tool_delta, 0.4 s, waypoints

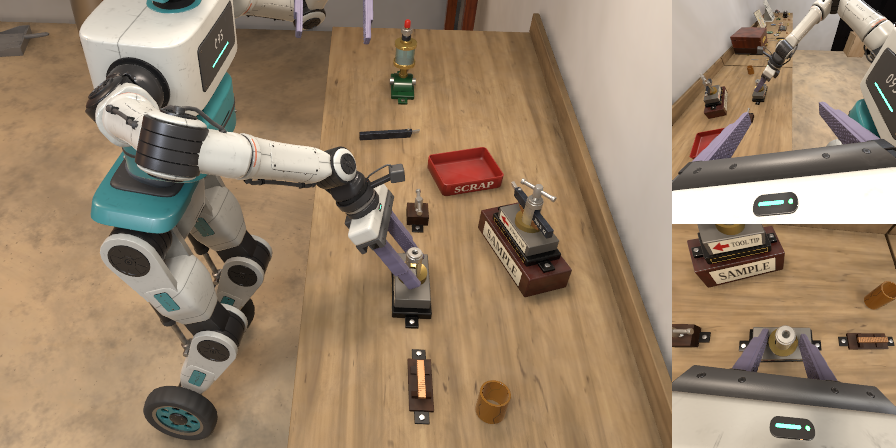R 148 918 853, 57 81 -11, -19 0 -98, 58. L 0 675 1274, 0 46 -89, -99 -13 -7, 128. Base. Camera 979, 1 69 73, 100 -1 0

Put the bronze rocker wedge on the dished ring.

R500500497500501501518 L499500501
